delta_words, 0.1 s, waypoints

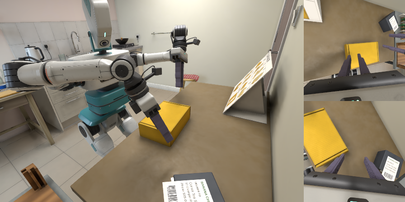R 16 334 414, 39 92 3, 33 -11 -94, 80. L 118 271 688, -7 91 -41, -45 -40 -80, 27. Camera 451, -3 45 89, 100 7 0

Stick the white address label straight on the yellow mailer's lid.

R right 8 up 4 near 43 tipnear 7 ccw 15 tipright 6 L right 6 up 2 near 11 tipaway 5 cw 2 tipright 5
